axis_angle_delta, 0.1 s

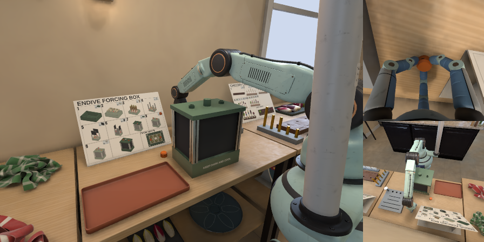R 647 44 20, 0 0 -100, 34 94 0, 26, tips 0 -20 146, 19 11 146, -19 11 146. Base. Camera -175 555 449, 80 -50 -34, -54 -84 0

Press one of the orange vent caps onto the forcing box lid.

position: 0.0 0.0 0.0; gripper: 1.0; thumb: 0.0 3.0 -1.9; index: -3.6 -2.1 -2.9; middle: 3.7 -2.2 -3.1
base: 0.0 0.0 0.0
